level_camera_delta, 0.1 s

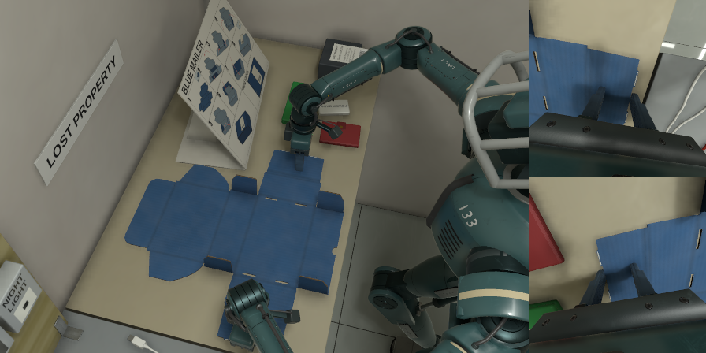R 97 1136 902, 0 100 -7, -19 -7 -98, 45. L -26 1136 427, 3 100 7, -31 8 -95, 44. Base. Camera 1150, 0 80 60, 100 0 0

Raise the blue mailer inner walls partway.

R500497496494500506499 L501496502508500503499 B500500500
